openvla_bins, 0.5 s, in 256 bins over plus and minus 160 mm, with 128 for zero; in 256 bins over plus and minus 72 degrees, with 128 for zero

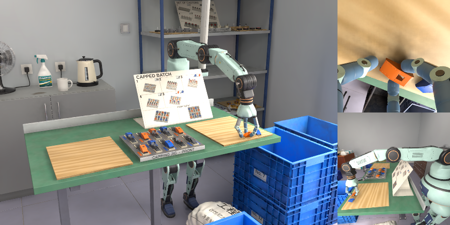R 380 100 1648, 9 96 28, 89 -20 41, 34, tips 0 -34 147, 18 10 147, -18 10 147. Base. Camera 603, -1 -96 -29

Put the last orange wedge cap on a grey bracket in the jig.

128 128 128 128 128 128 32 128 128 128 123 126 127 133 128 126 128 128 128
